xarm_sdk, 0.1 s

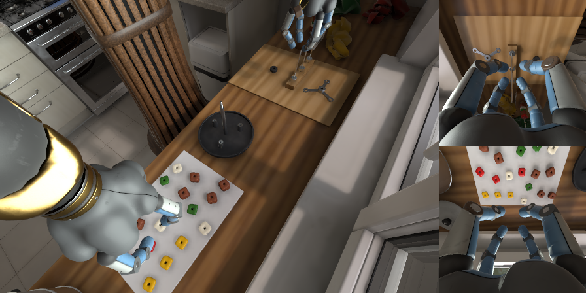R 736 -383 263, 0 0 -100, 56 83 0, 49, tips 0 -36 179, 33 0 179, 0 33 179, -32 0 179. L 570 319 201, 0 0 -100, -55 -84 0, 40, tips 0 34 179, 26 0 179, 0 -26 179, -26 0 179. Camera 904 -295 637, -44 26 -86, 66 74 -11
right.set_servo_cartesian([736.2, -383.3, 263.4, -179.9, -0.1, 146.0])
right.set_gripper_position(214)
right.move_thumb(0.0, -36.2, 178.8)
right.move_index(32.5, 0.0, 179.0)
right.move_middle(0.0, 32.5, 179.0)
right.move_ring(-32.5, 0.0, 179.0)
left.set_servo_cartesian([569.9, 318.6, 201.4, 179.9, -0.2, -33.3])
left.set_gripper_position(176)
left.move_thumb(0.0, 34.2, 178.6)
left.move_index(26.1, 0.0, 179.0)
left.move_middle(0.0, -25.8, 179.0)
left.move_ring(-25.8, 0.0, 179.0)

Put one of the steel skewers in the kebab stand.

right.set_servo_cartesian([735.5, -384.0, 264.5, -179.9, -0.1, 146.0])
right.set_gripper_position(140)
right.move_thumb(0.0, -29.2, 174.8)
right.move_index(16.5, 0.0, 171.9)
right.move_middle(0.0, 16.5, 172.0)
right.move_ring(-16.5, 0.0, 172.0)
left.set_servo_cartesian([569.9, 318.5, 201.5, 179.8, -0.3, -33.4])
left.set_gripper_position(118)
left.move_thumb(0.0, 23.2, 178.6)
left.move_index(22.1, 0.0, 179.0)
left.move_middle(0.0, -21.8, 179.0)
left.move_ring(-21.8, 0.0, 179.0)
